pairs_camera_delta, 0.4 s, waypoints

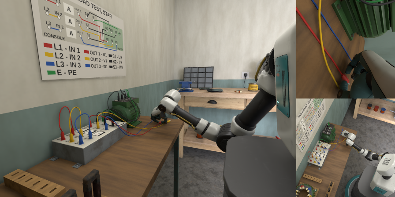R 76 150 906, 26 77 58, -87 -7 49, 8, tips 18 30 107, 18 63 108, 6 43 74, -10 40 66, -22 39 59. Base. Camera 306, -2 -99 -17

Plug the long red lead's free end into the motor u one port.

position x=+0 y=+10 z=+1 rotation rx=+0.0 ry=+0.0 rz=+0.1 grip=-6 thumb thumb_x=+0 thumb_y=+4 thumb_z=+0 index index_x=+1 index_y=-5 index_z=+0 middle middle_x=+0 middle_y=+0 middle_z=+0 ring ring_x=+0 ring_y=+1 ring_z=+0 little little_x=+0 little_y=+0 little_z=-1 | base forward=+0 left=+0 turn_left=+0.0
